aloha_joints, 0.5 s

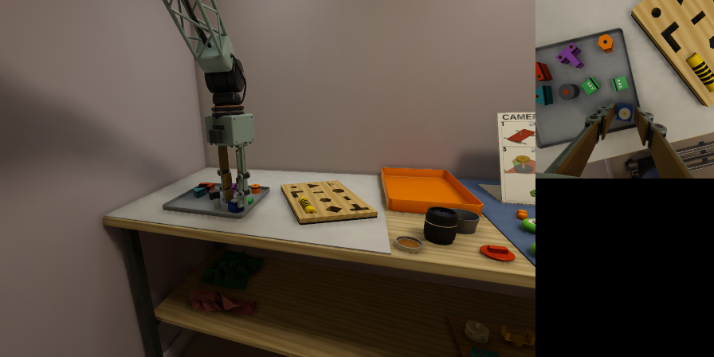R joints -7 61 68 0 51 29, 1006 111 50, 0 0 -100, -39 -92 0, 50. Torso joints 144. Base. Camera 323 -232 327, 91 31 -29, 32 -95 -4
[-0.114, 1.057, 1.191, -0.002, 0.896, 0.512, 0.28, 0.144, 0.000, 0.000, 0.000]

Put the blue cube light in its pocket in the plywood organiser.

[-0.115, 1.061, 1.194, -0.002, 0.887, 0.512, 0.17, 0.144, 0.000, 0.000, 0.000]
